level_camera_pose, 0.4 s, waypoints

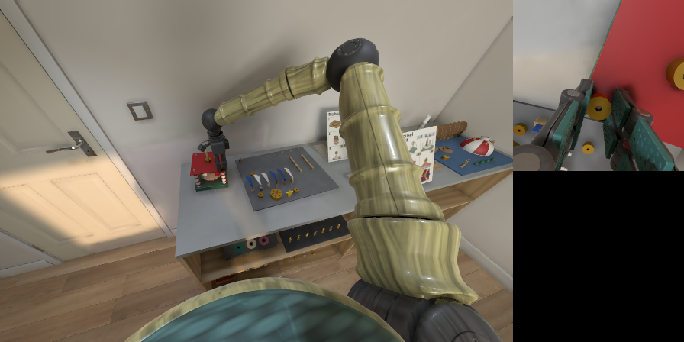R -171 538 634, 1 100 0, -28 0 96, 24. Base. Head -21 42. Camera 1488, 0 68 74, 100 0 0
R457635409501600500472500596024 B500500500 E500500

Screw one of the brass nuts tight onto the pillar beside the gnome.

R457634409501600500473500596036
